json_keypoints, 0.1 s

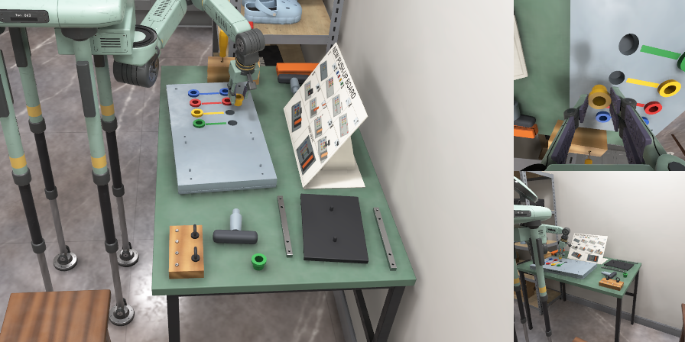R 547 75 97, -8 30 -95, -96 -27 -1, 35. Base. Camera 376 -1622 1197, 11 76 -64, 99 -10 6
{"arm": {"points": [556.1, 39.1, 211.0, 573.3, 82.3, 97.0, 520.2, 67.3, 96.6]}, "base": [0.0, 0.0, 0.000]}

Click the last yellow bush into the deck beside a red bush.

{"arm": {"points": [533.7, 15.5, 203.6, 542.9, 57.2, 89.3, 500.9, 42.8, 89.3]}}
